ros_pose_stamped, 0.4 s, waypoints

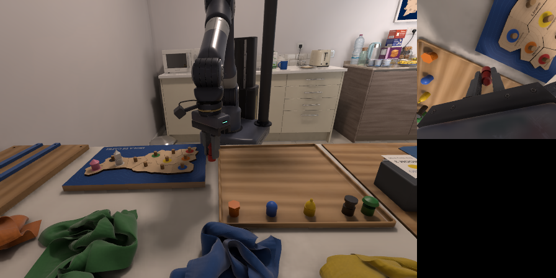R 474 137 891, 0 0 -100, -35 -94 0, 23. Base. Camera 944 394 1170, -80 -45 -40, -47 88 -4
pose: {position: {x: 0.4736, y: 0.1371, z: 0.8913}, orientation: {x: -0.984, y: 0.178, z: 0.000, w: 0.002}}
gripper: {position: 0.0229}
base: {forward: 0.0000, left: 0.0000, turn_left: 0.000}

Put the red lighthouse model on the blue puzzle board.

pose: {position: {x: 0.4098, y: 0.0344, z: 0.8877}, orientation: {x: -0.985, y: 0.174, z: 0.001, w: -0.002}}
gripper: {position: 0.0000}
